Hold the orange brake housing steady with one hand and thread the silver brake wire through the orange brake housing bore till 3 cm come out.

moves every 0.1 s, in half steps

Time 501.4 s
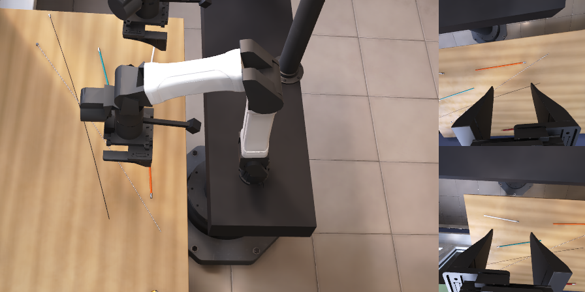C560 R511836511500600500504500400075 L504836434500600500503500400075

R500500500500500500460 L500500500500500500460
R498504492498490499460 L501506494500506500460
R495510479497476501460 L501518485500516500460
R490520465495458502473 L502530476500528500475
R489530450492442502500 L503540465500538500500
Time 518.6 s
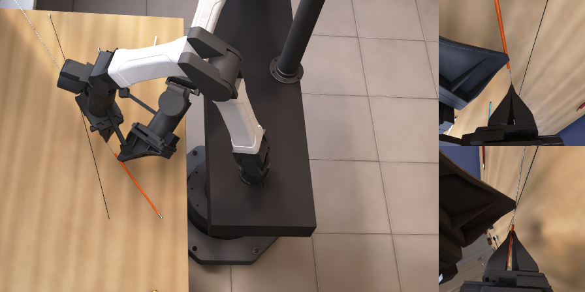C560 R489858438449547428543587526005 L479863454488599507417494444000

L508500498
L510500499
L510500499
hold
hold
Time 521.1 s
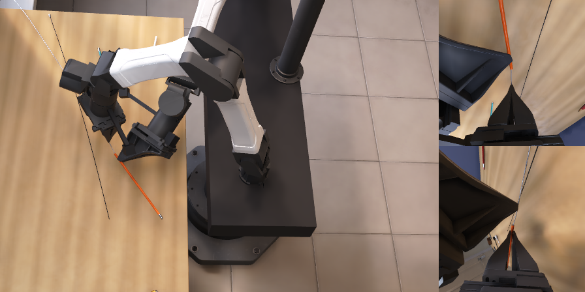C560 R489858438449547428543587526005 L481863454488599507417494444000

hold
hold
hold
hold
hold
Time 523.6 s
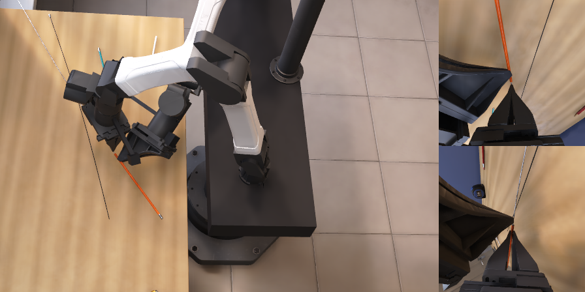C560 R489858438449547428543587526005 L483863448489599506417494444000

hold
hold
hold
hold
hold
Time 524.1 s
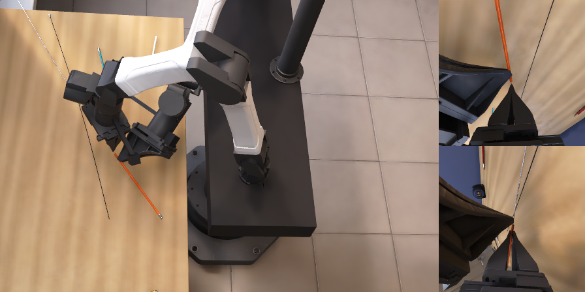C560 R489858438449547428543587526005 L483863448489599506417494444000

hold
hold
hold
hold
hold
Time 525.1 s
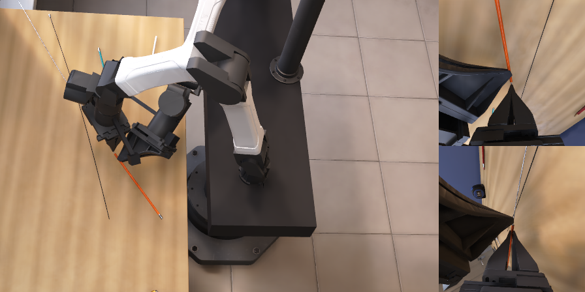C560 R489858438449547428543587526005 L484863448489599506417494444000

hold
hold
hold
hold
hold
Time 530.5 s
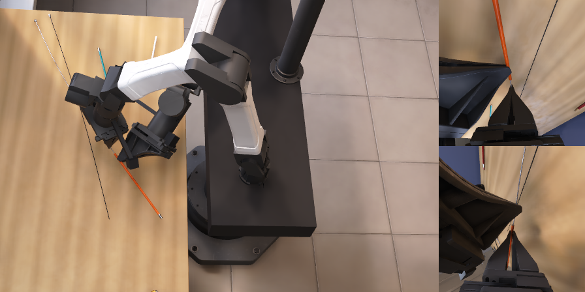C560 R489858438449547428543587526005 L481866452482597515417493444000

hold
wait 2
L502500501
hold
hold
L502500501500500500513
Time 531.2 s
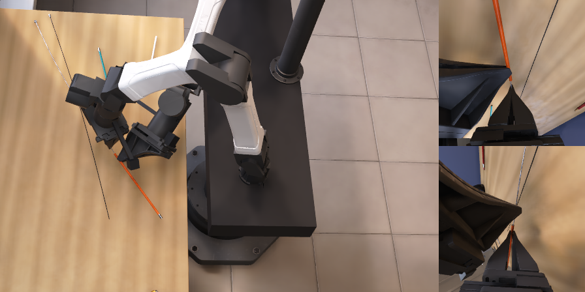C560 R489858438449547428543587526005 L481866452482597515417493444000

hold
hold
hold
L499500502500500500513
L492506514498500499500
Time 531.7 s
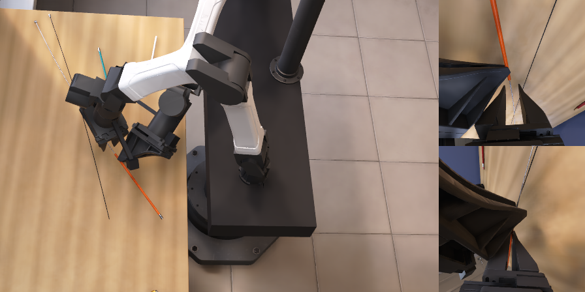C560 R489858438449547428543587526005 L481866452482597515417493444026

L485512528497500496500
L471518548495500497500
L459518562492498498500
L452516574490498497500
L450514578490498497500
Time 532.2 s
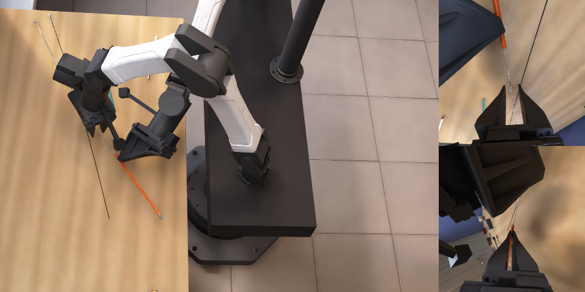C560 R489858438449547428543587526005 L472870465483598510418492444026

L459510566492500498500
L470506545494500499500
L487502525
R497500501
L499500502
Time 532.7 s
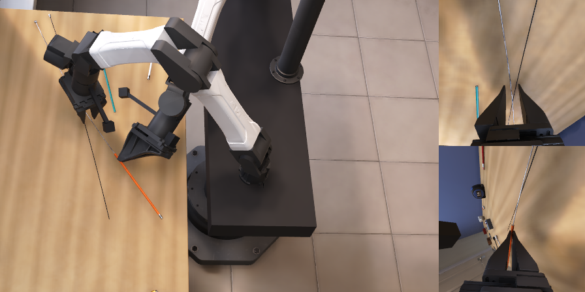C560 R489859438449547428543587526005 L467871473484598507417490444026

L498502499498500499474
hold
hold
hold
L501500498
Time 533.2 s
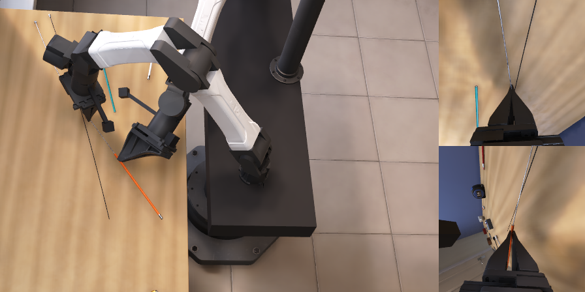C560 R489858438449547428543587526005 L467871473484599507417491444000

hold
hold
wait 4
L508498489502500501500
L516494475
L527490460504500500500
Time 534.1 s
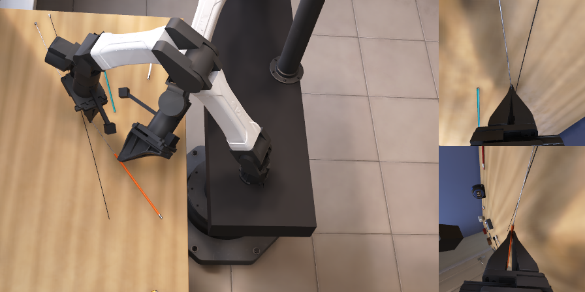C560 R489858438449547428543587526005 L469870471484598507417491444000

L531488451506500501500
L536488447508500502500
L539490446508500502500
L536490447506500501500
L532492454506502501500
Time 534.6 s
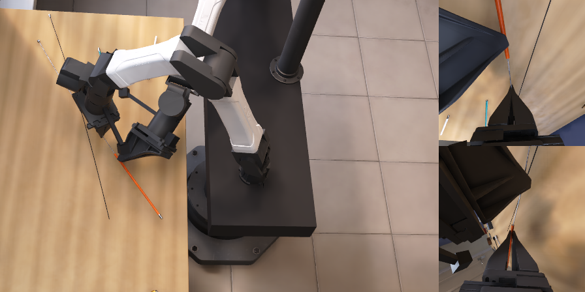C560 R489858438449547428543587526005 L476868459483598513418493444000

L525494463
L520496472504500500500
L511498483
L507498492
hold
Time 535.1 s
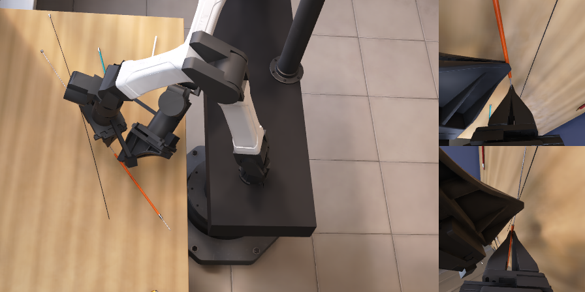C560 R489858438449547428543587526005 L480867453482597515418494444000

hold
hold
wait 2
L502500501500502500513
hold
hold
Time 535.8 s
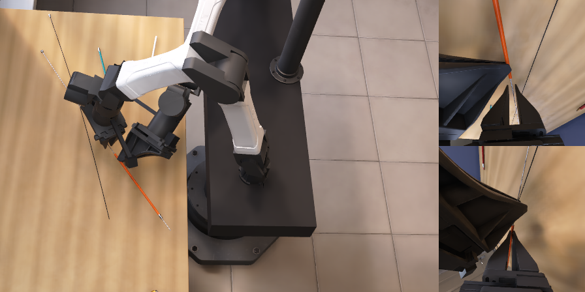C560 R489858438449547428543587526005 L480867453482597515417494444013

hold
hold
hold
L501472498500500500517
L502446492501498498500
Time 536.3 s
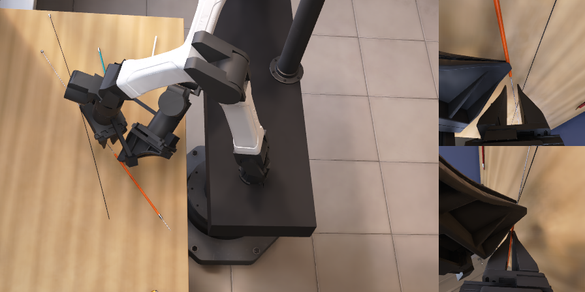C560 R489858438449547428543587526005 L480864453482597515417494444030

L509436459498488495500
L517438423495474488500
R497506501505500496500 L526440403494466483500
R497512501511500488500 L533444399493462480500
R498520499518500480500 L548458401491458479500
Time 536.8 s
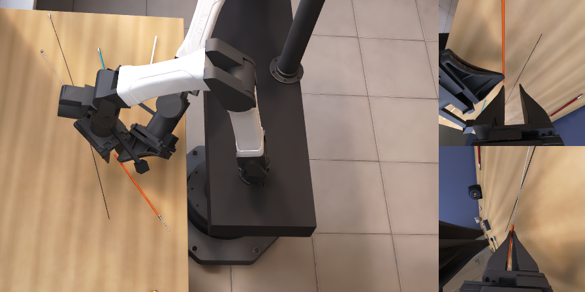C560 R489860438452552430547583530005 L485851435491599508432499427030

R500526500521500475500 L565474406488452475500
R499530502524500472500 L582486413488448475500
R499530502525500471500 L589492417488448475500
R501528503524502472500 L589496421490450476500
R501526503521502475500 L580498430489456478500
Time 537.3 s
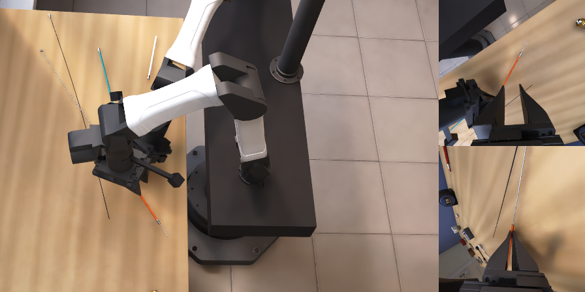C560 R489866438465574442563564544005 L504848415510600499466502406030

R501522503516500479500 L566498443492464482500
R501516503513500484500 L550498459493474487500
L531500476498484492500
hold
hold
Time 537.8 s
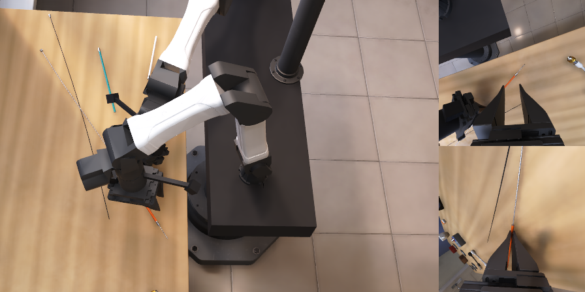C560 R489868438472580447568556548005 L513848408518598498481501402030

R502504501501500498500
hold
hold
R499504502
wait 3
R502508501
R502510501
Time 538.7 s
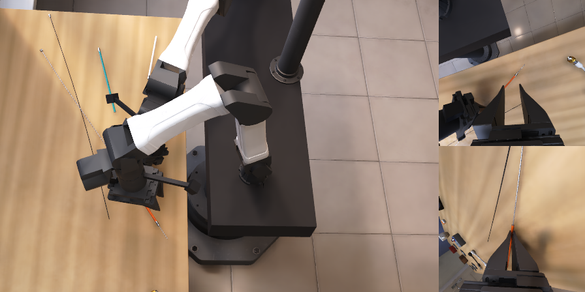C560 R489868438472580447568556548005 L513848408518598498481501402030

R501510503
R501510503501500498510
R503512504502500496509
hold
hold
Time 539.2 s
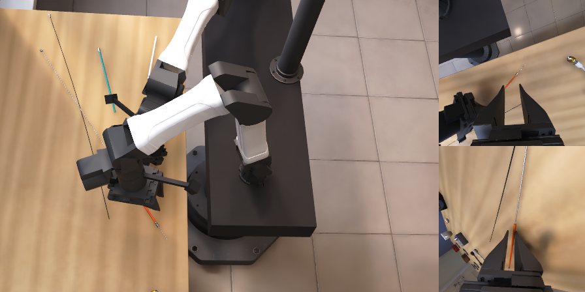C560 R488868437471579446567557547013 L513848408518598498481501402030

R509512509505500496500
R510504515
R512490520505500496517
R515474527
R510454531
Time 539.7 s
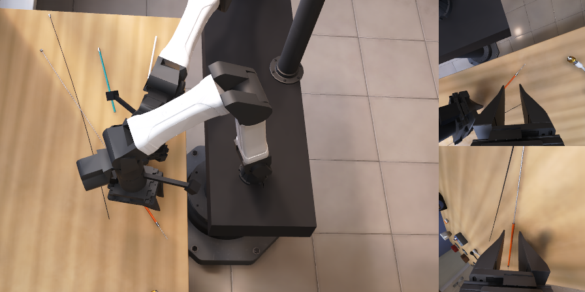C560 R489865440471579446567557547030 L513848408518598498481501402030

R504438546
R490426560
R475424575
R467430580
R470444568
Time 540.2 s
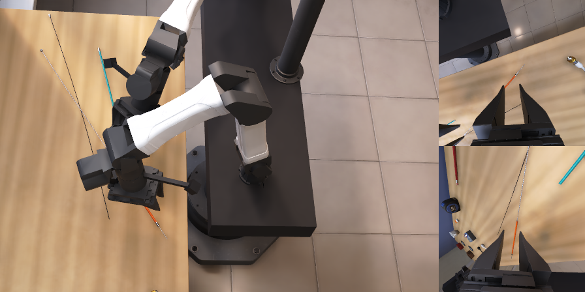C560 R486849453472580447568556548030 L513848408518598498481501402030

R477460549
R486478529
hold
hold
hold
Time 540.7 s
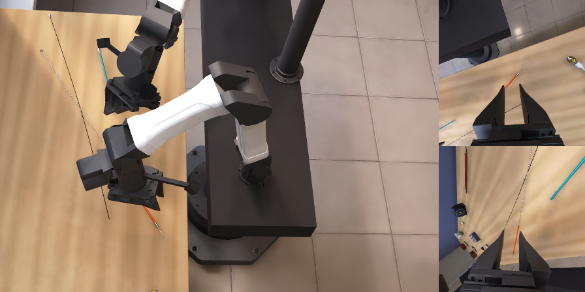C560 R483844460472580447568555547030 L513848408518598498481501402030

hold
hold
hold
hold
hold
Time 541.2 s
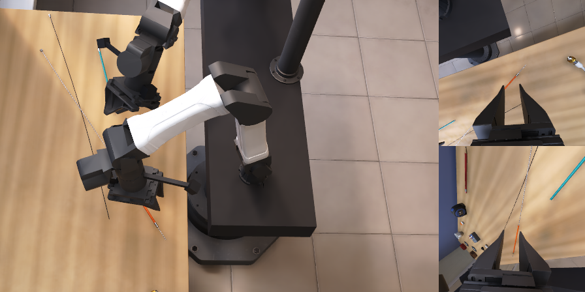C560 R483844460472580447568555547030 L513848408518598498481501402030

hold
hold
hold
hold
hold
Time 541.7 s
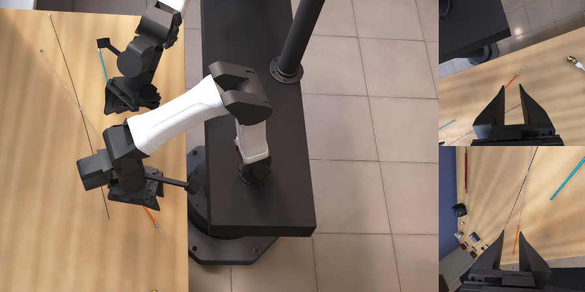C560 R483844460472580447568555547030 L513848408518598498481501402030

done
